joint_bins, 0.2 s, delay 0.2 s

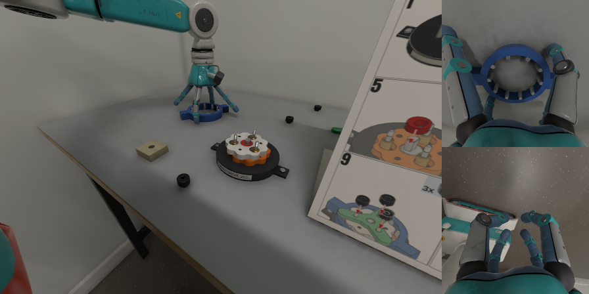R joints -12 51 -101 75 -41 -32 -24, -155 -412 450, -2 0 -100, -89 45 1, 30, tips 0 -22 123, 21 0 123, 0 22 123, -21 0 123. L joints 64 62 -66 85 -96 82 -125, 511 355 836, -1 0 -100, -95 -32 1, 124, tips 0 69 123, 96 0 109, 0 -69 123, -96 0 109. Torso joints 411. Base. Head 34 34. Camera 150 50 1021, 68 47 -57, 56 -83 0

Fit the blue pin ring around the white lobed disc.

128 128 128 128 128 128 128 61 128 128 128 128 128 128 128 128 128 128 128 128 128 128 128 128 128 128 128 217 128 126 128 128 128 128 128 131 128 128 128 128 128 128 128 128 128 128
